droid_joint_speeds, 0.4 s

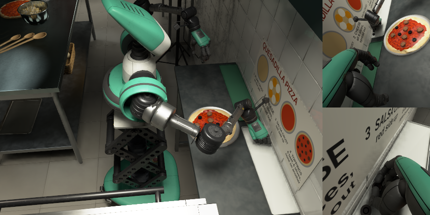R joints 76 33 -93 84 32 -87 151, 617 -202 7, 49 10 -86, 16 -99 -2, 2, tips 17 35 107, 18 59 108, 6 44 74, -10 40 66, -22 39 59. L joints 114 89 -89 138 108 -67 -3, 330 190 236, 1 1 -100, -59 81 0, 62, tips 15 -8 124, 24 -85 125, 6 -86 125, -9 -40 66, -21 -39 59. Torso joints 309. Base. Camera 32 -1015 1162, 6 68 -73, 100 -9 -1

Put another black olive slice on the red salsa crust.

[-0.03, 0.21, 0.02, 0.14, -0.03, 0.06, -0.04, 0.98, 0.000, 0.000, 0.000, 0.001, 0.002, -0.001, 0.000, 0.000, 0.000, 0.000, 0.000, 0.000, 0.000, 0.000, 0.000, 0.00, 0.00, 0.00, 0.00, 0.00, 0.00, 0.00, 0.35, 0.000, 0.000, 0.000, 0.000, 0.000, 0.000, 0.000, 0.000, 0.000, 0.000, 0.000, 0.000, 0.000, 0.000, 0.000, 0.000, 0.000, 0.000, 0.000]
